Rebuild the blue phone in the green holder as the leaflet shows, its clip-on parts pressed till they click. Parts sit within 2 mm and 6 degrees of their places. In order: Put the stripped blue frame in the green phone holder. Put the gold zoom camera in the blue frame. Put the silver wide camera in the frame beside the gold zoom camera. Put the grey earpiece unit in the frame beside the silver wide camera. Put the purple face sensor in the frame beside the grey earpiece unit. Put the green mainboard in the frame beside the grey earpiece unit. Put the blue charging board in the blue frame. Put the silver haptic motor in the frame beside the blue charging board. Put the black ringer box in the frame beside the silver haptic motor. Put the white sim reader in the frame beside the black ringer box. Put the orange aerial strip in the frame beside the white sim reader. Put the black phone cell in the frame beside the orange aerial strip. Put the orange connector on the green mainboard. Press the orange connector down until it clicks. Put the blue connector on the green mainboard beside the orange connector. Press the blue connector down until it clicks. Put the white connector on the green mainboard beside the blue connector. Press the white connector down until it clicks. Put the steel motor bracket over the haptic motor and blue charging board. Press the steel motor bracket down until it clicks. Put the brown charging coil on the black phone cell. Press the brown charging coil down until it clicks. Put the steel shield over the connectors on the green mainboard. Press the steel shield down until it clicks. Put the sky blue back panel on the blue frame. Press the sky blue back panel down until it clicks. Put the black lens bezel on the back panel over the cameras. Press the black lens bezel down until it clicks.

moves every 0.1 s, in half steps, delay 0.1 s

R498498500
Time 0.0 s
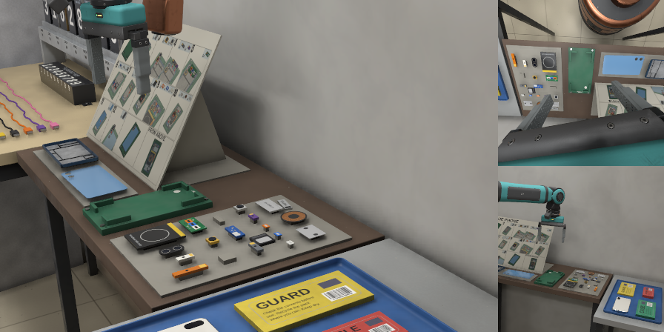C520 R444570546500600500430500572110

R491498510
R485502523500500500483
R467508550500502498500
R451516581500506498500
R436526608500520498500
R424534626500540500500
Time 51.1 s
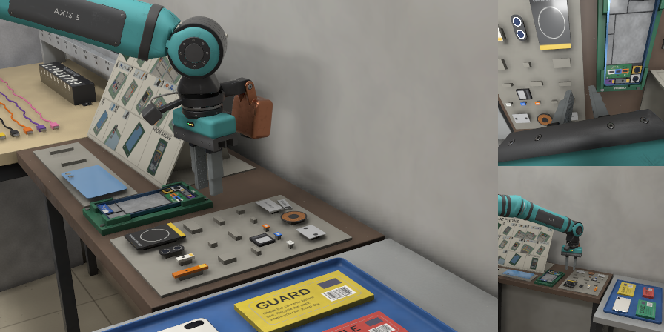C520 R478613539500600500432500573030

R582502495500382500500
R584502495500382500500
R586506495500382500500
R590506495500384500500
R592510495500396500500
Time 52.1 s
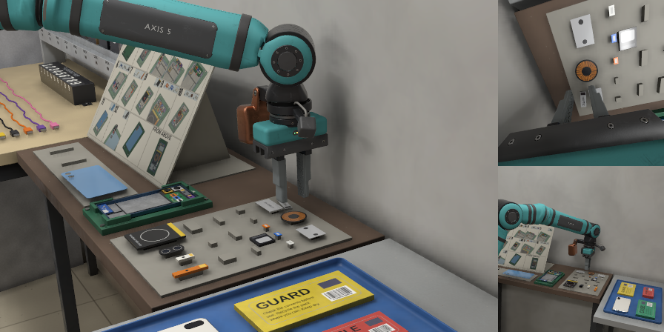C520 R510618537499600500412499453030

hold
hold
R498500500500500500470
hold
R498506502
R498512502
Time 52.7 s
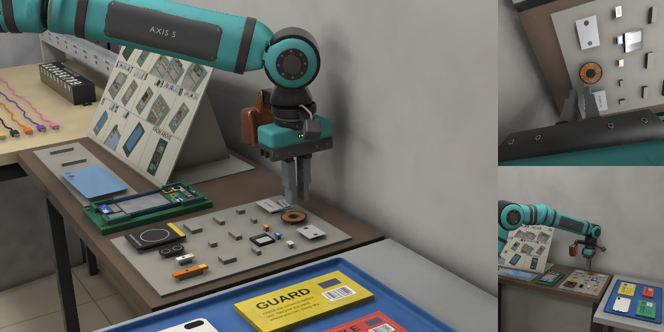C520 R512618537500600500412500453002

R498516502
R498518500
R498514500
R498510500
R496504504
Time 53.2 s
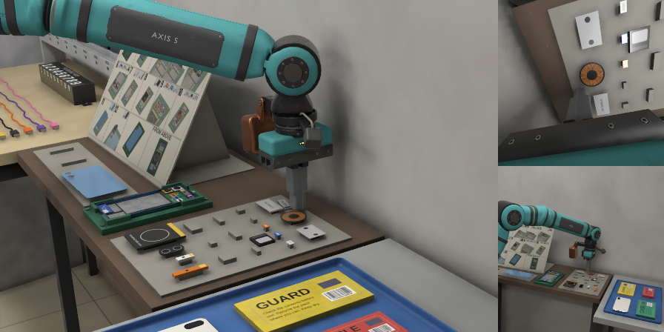C520 R512622537500600500412499453000

R491500510
R489498517
R487498521
R485498523
R485498523
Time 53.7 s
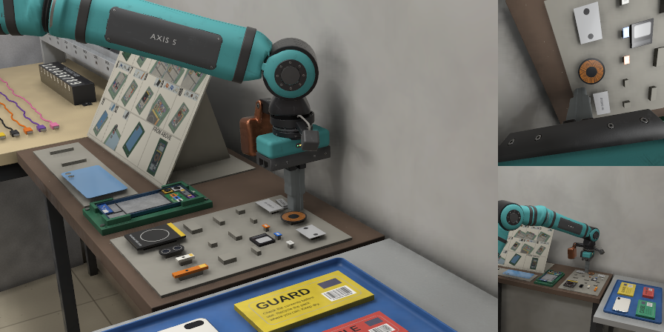C520 R511623539500600500412500453000

R485496523
R489496519
R491496514
hold
hold
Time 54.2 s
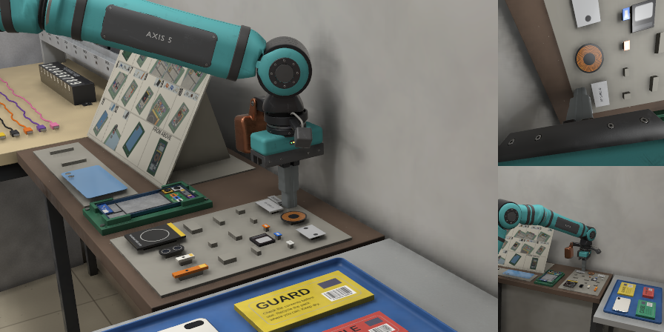C520 R508623543500600500412500453000

hold
hold
R498492498
R498486498
R498476496
R498468500
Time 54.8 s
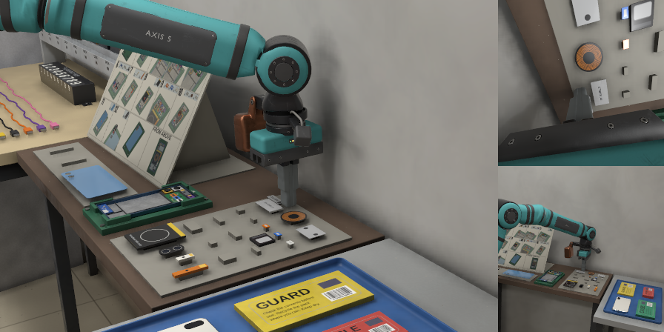C520 R508622543500600500412500453000

R494460506
R487456515500500498526
R470468536500502498500
R457486554
R459508554500502500500
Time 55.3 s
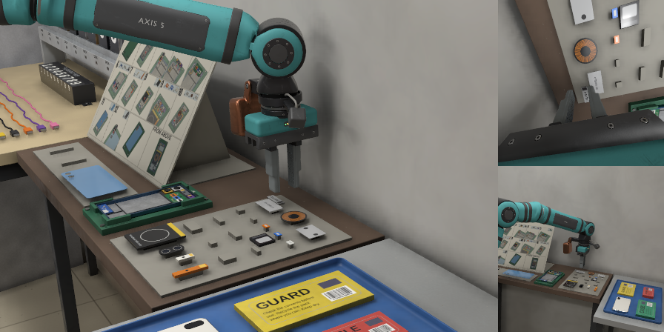C520 R506615546500600500411500454026

R470522538
R485522517
hold
hold
hold
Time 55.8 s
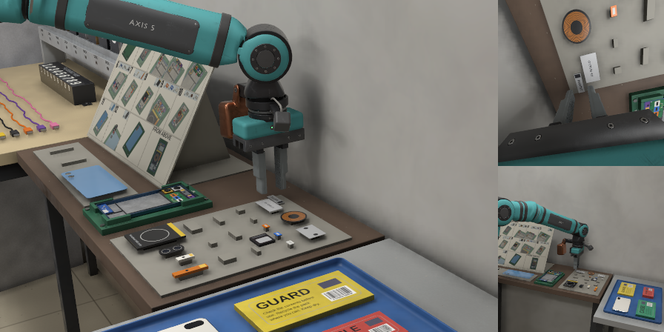C520 R502619552500600500411500454026

hold
R496500502
R496502502
R496508502
R496510500
R496514500
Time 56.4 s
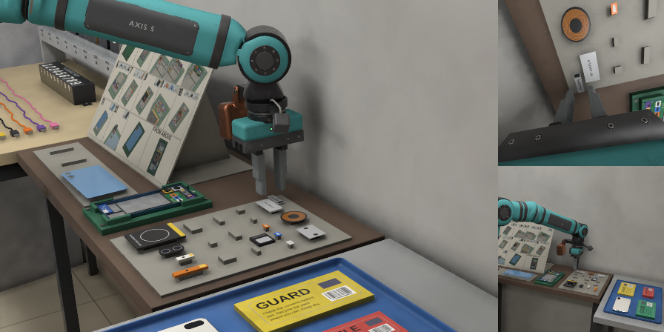C520 R501620553500600500411500454026

R498512500
R498508500
R498504500
hold
R498498500500502500484
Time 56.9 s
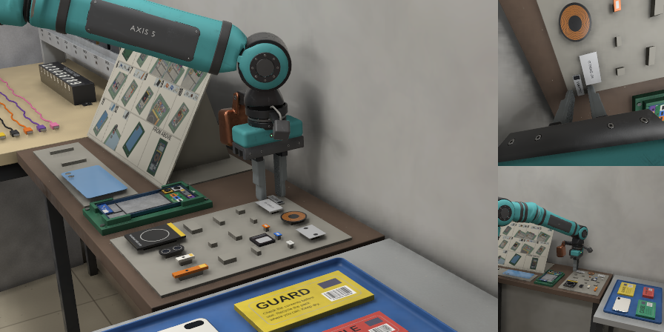C520 R501622553500600500411500454026

hold
hold
hold
hold
hold
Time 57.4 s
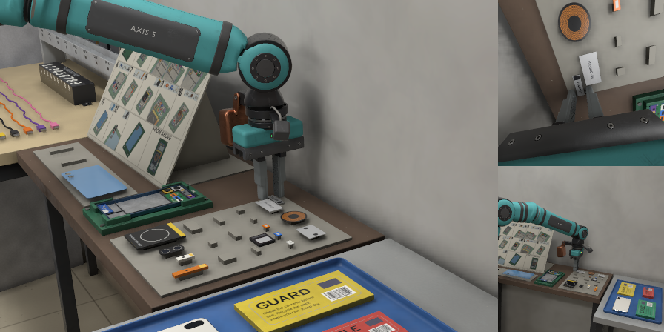C520 R501623552500600500411500455012

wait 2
R498482500500500500497
R494468498
R485460487500508500500
R469460474500520500500
R452468469500552500500
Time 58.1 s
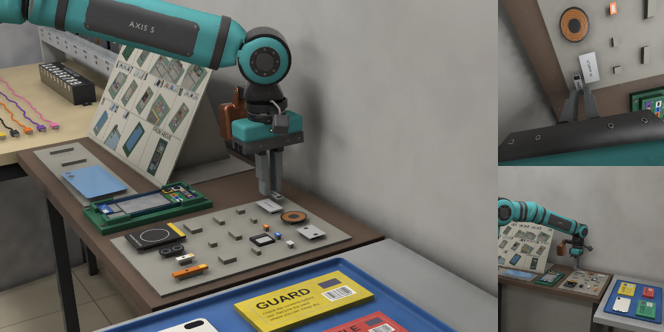C520 R501619552500600500411500455012

R436474468500582500500
R427480474500608500500
R425486480500620500500
R427488484500624500500
R427492488500626500500
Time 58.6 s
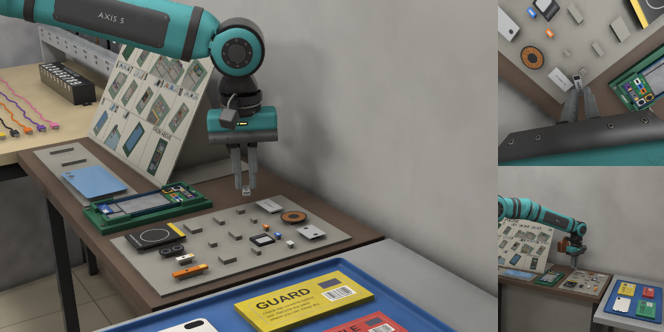C520 R489615546500600500400500508012

R429492488500626500500
R429492488500626498500
R429494488498626498500
R428496490500626500500
R426496492500626500500
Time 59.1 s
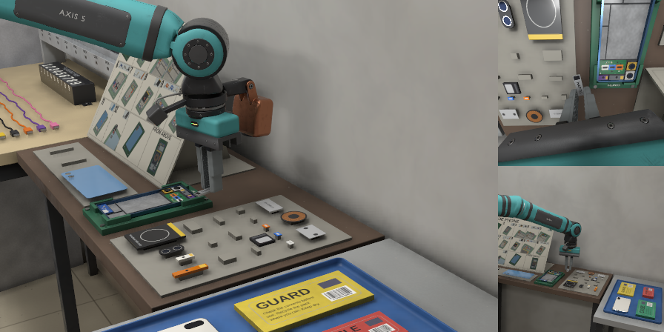C520 R476614544500600500442500581012

R426496492500626500500
R424498494500626500500
R422498493500626500500
R418500495500626500500
R414502495500624500500
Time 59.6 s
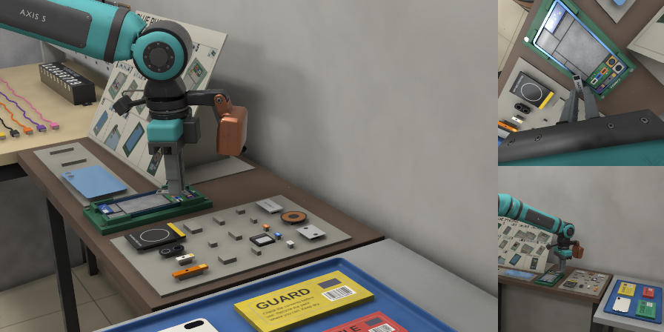C520 R461614542500600500525500597012

R404506498500616500500
R400510500500600502500
R408512505500570502500
R423514508
R451516507
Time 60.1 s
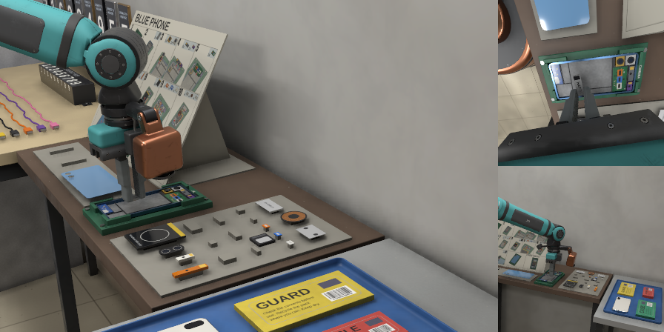C520 R443615542500600500585500553012

R474514504
hold
hold
hold
R498498502
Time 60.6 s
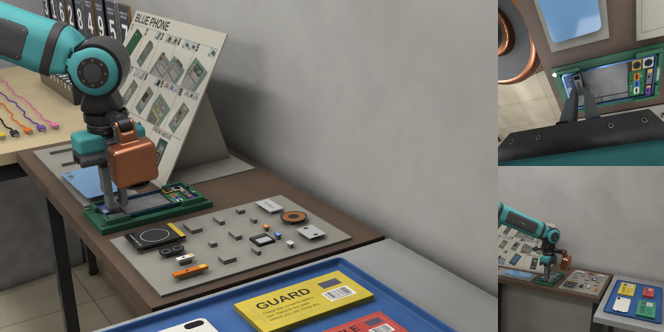C520 R437618543500600500588500548012

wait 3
R498500500
R498502500
R498504500
R498504500
hold
R498502500500500500504
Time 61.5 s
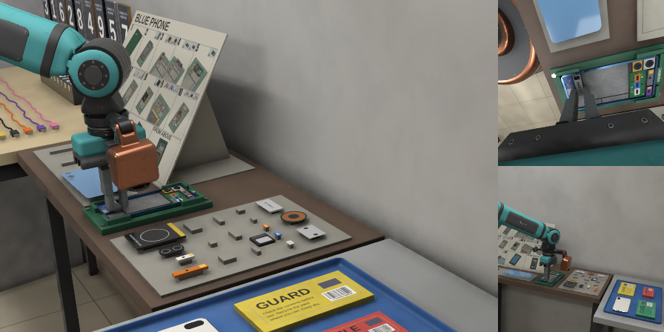C520 R437619543500600500588500548012

hold
hold
hold
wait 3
R496490500
R498484498
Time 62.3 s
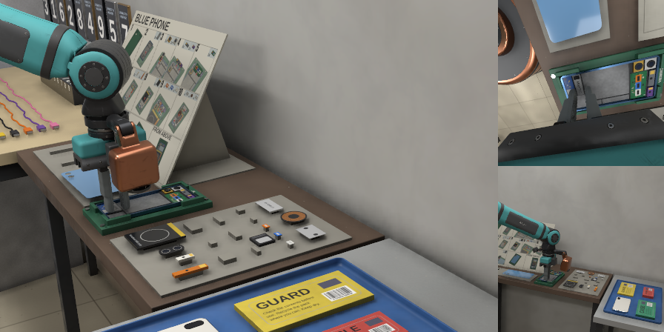C520 R437620543499600500588500548016

R510476493500502498500
R529470484500510498521
R566468464500536498500
R599470446500566500500
R624478431500594500500
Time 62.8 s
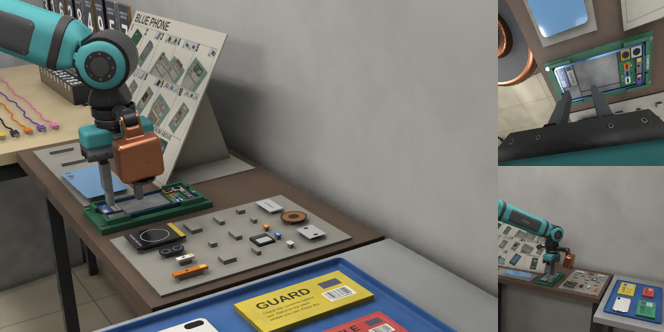C520 R443615540500600500592500539037

R635486426500612500500
R635492424498622500500
R633498426498624500500
R633502426500626500500
R632508428500622500500
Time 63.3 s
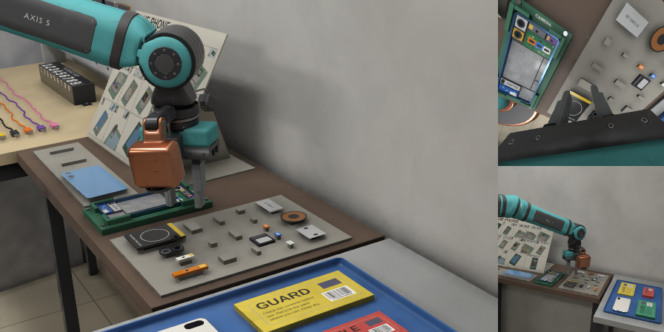C520 R470613525500600500593500463037

R628514429500610498500
R618520435500590500500
R589524449500560498500
R560524465500532500500
R531516482
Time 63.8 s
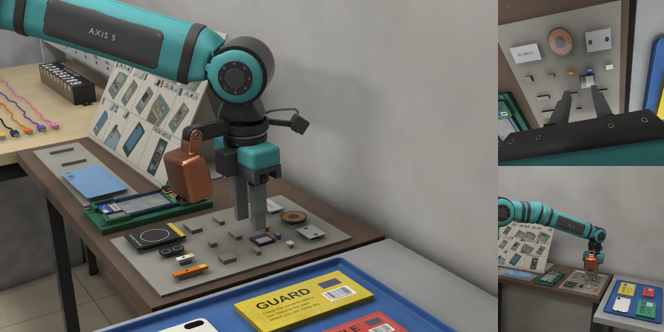C520 R494617512500600500551501414037

hold
hold
R498498500
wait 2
R494500506
R491502510500502498500
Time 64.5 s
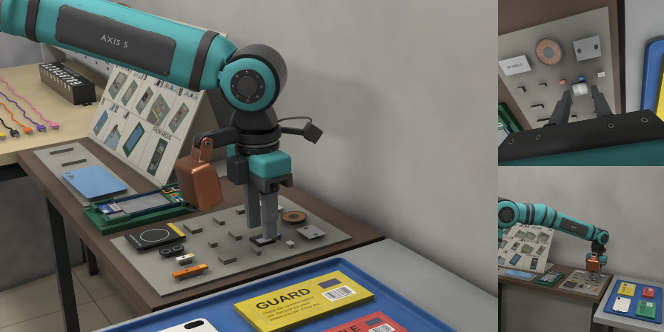C520 R497619511500600500548500413037

R491506512
R494510508
R496512502
R498512500
R498508500
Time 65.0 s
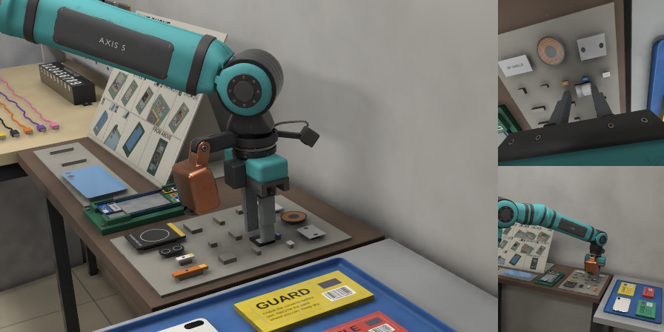C520 R496621512500600500548500412037

hold
hold
R496502500500500500490
hold
hold
hold
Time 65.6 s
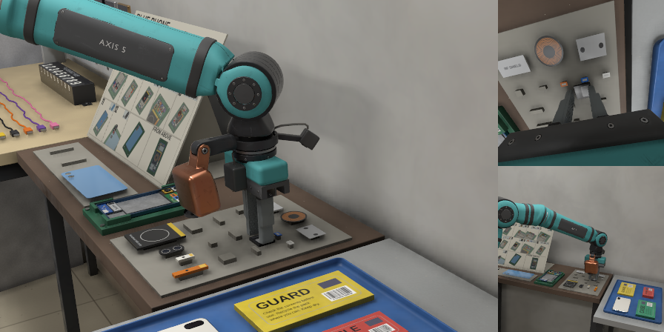C520 R496622512501600500548500412027

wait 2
R496496502
R498492502500500502510
R498490498
R500490494500498500500
R500492492
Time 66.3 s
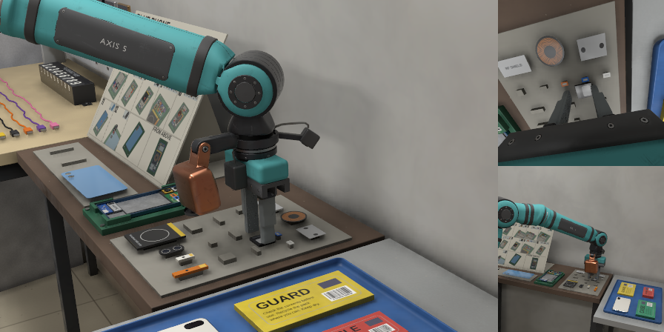C520 R496621512500600500548500412037

R502494492
R502498496
R500502498
R498504500
R498504500
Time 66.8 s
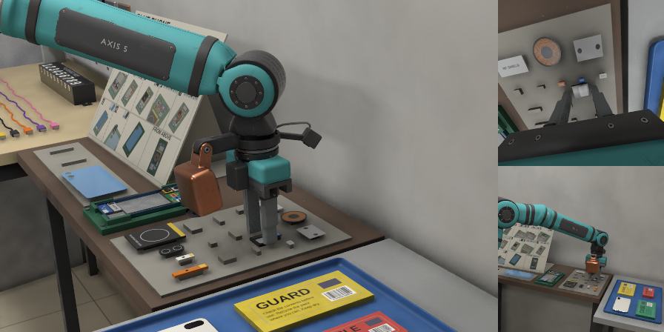C520 R496621511500600500549500413037

R498504500
hold
R498500500500500500490
hold
hold
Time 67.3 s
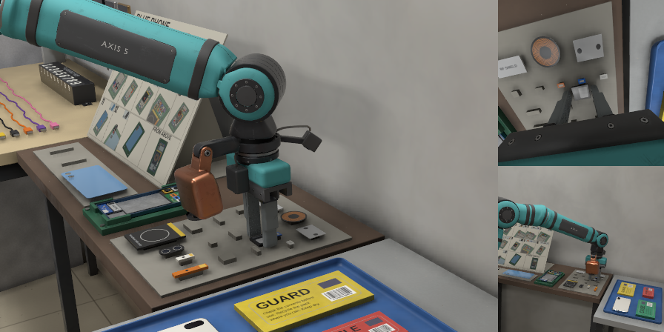C520 R496622511500600500549500413030

hold
hold
R498496500500500500497
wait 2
R496482500
R494468502
R479460509500496500500
R459462518500488500500
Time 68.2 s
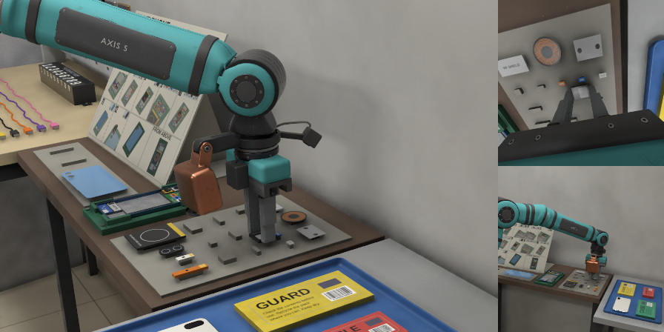C520 R496620511500600500549500413029

R424468534500460500500
R393472546500430500500
R375478555500404500500
R368482558500390500500
R370488556500384500500
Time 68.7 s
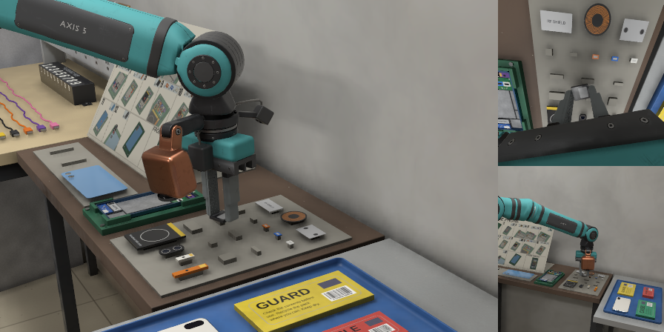C520 R479614518500600500578500437029

R372492557500382500500
R372496557500382500500
R372498557500384500500
R374502557500394500500
R381506553500410502500
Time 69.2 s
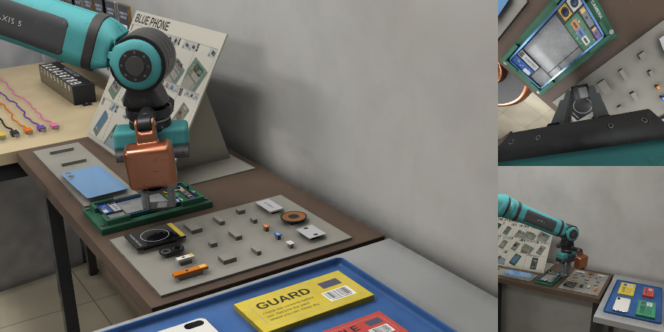C520 R454614530501600500599499513029

R401512542500438502500
R428516530500464502500
R457518517
R479516509
hold
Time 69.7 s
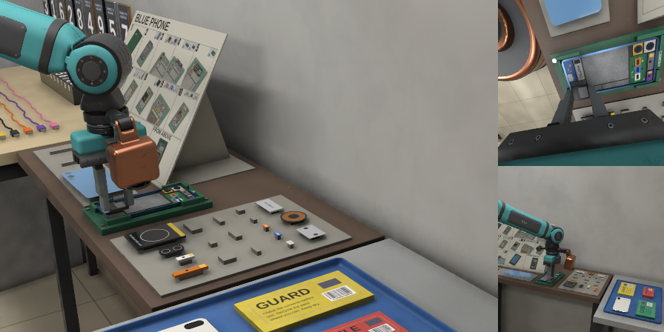C520 R438617537500600499588500547029

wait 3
R498498500
R498500500
R496502500
R496502500500500498504
hold
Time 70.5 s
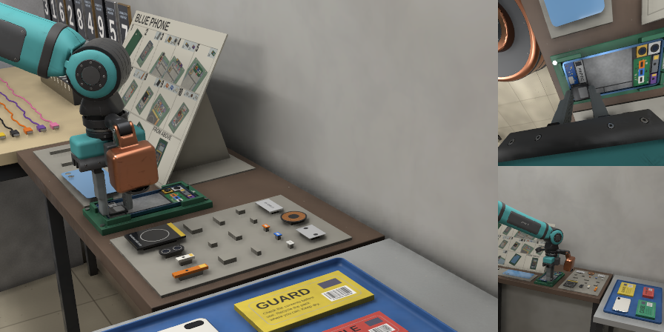C520 R438618537500600500588501547029

hold
hold
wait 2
R498492500
R500484498
R507474488
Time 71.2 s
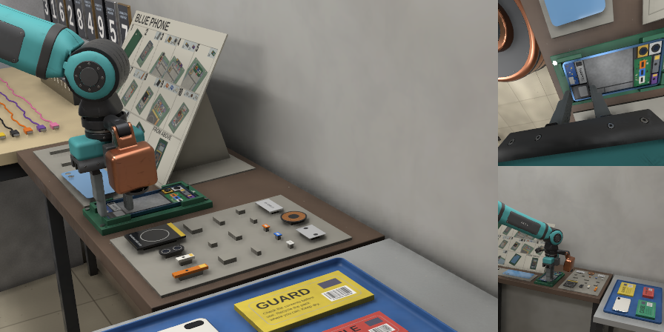C520 R438618537500600500588500547033

R518468475
R537468446
R559474419
R574480398
R583488389
